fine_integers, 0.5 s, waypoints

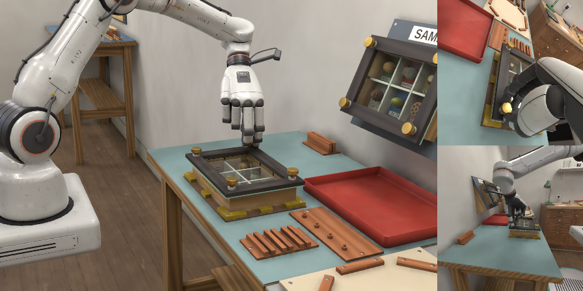R 623 82 92, 1 0 -100, -30 -96 0, 11, tips 12 51 175, 35 84 178, 8 82 176, -14 58 83, -30 58 75. Base. Camera 14 -1145 555, 37 87 -33, 92 -39 1
62277,8220,9157,31030,-4690,89,1127,1237,5080,17469,3467,8444,17769,793,8229,17633,-1374,5809,8278,-3034,5794,7488,0,0,0

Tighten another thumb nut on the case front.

62441,8188,9163,29010,-12025,-172,0,3244,6947,16940,3123,7216,17402,794,7566,17353,-1417,6035,7963,-3030,5872,7274,-34,3,6
